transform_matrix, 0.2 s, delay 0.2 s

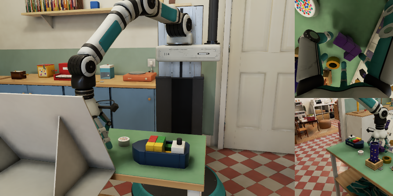R 697 -258 51, 0 0 -100, 63 -78 0, 94, tips 0 -55 146, 111 -37 129, 32 45 147, -32 44 147, -57 -18 147. Camera 1391 91 379, -95 -19 -24, -19 98 -2
matrix: 0.778 0.628 0.001 0.697 0.628 -0.778 0.001 -0.258 0.001 0.000 -1.000 0.051; gripper: 0.094; thumb: 0.000 -0.055 0.146; index: 0.111 -0.037 0.129; middle: 0.032 0.045 0.147; ring: -0.032 0.044 0.147; little: -0.057 -0.018 0.147

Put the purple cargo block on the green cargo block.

matrix: 0.778 0.628 0.001 0.697 0.628 -0.778 0.001 -0.257 0.002 0.000 -1.000 0.051; gripper: 0.083; thumb: 0.000 -0.047 0.146; index: 0.112 -0.037 0.130; middle: 0.027 0.037 0.147
